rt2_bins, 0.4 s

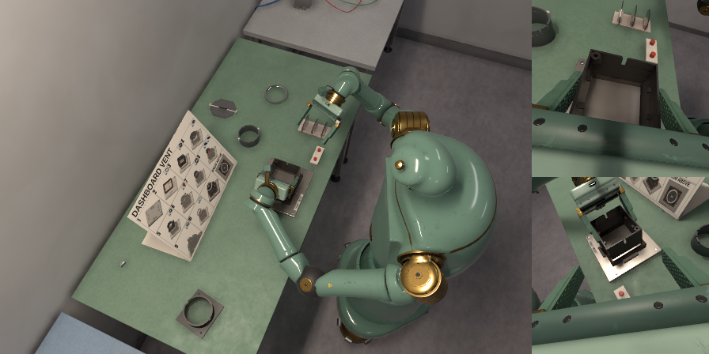R 379 -296 178, 53 63 -57, 76 -65 0, 110. L 475 -166 84, -27 -80 -54, -95 32 0, 100. Base. Camera 407 577 1406, 8 -48 -87, -99 -9 -4

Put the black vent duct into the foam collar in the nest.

0 128 128 128 128 128 128 0 128 129 118 130 128 128 68 128 128 128
